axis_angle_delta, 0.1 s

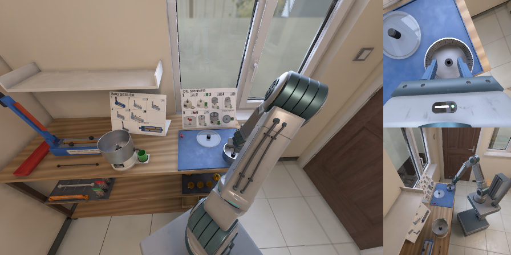R 332 -400 914, 32 -32 -89, -72 -70 0, 50. Base. Head -31 43. Camera -5 107 1587, 63 -38 -68, -51 -86 0

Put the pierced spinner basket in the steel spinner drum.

position: 0.0 -0.1 -1.2; rotation: -0.79 0.28 0.55 0.1
base: 0.0 0.0 0.0
